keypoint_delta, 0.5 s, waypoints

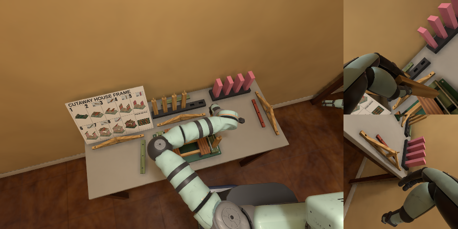R 856 980 499, 11 92 37, -96 1 28, 61, tips 13 3 104, 18 76 105, 3 76 105. L 192 889 403, -1 100 1, 25 1 -97, 9, tips 11 -27 105, 17 -49 104, 3 -49 104. Base. Camera 1175, -2 91 42, 100 2 0

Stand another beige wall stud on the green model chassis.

R500500500t500500500i500500500m500500500 L512518473498500507502500489t501488497i500506498m500505498 B500500500
